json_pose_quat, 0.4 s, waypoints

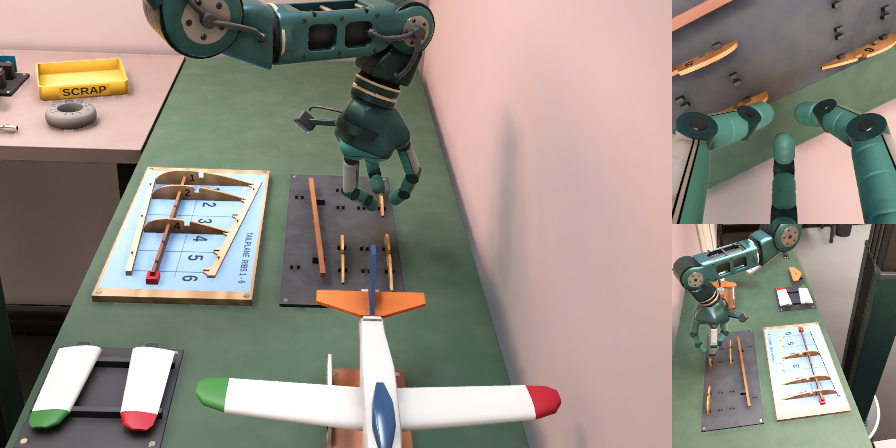R 425 271 77, 14 30 -94, 60 73 32, 20, tips 0 -19 153, 16 9 153, -16 9 153. Base. Camera 506 -755 598, -12 87 -49, 99 16 4
{"arm": {"position": [0.425, 0.271, 0.077], "rotation": [0.016, 0.328, 0.930, 0.167], "gripper": 0.020, "thumb": [0.000, -0.019, 0.153], "index": [0.016, 0.009, 0.153], "middle": [-0.016, 0.009, 0.153]}, "base": [0.000, 0.000, 0.000]}

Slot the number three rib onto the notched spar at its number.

{"arm": {"position": [0.439, 0.226, 0.056], "rotation": [-0.016, 0.185, 0.973, 0.134], "gripper": 0.021, "thumb": [0.000, -0.020, 0.153], "index": [0.016, 0.010, 0.153], "middle": [-0.016, 0.010, 0.153]}}
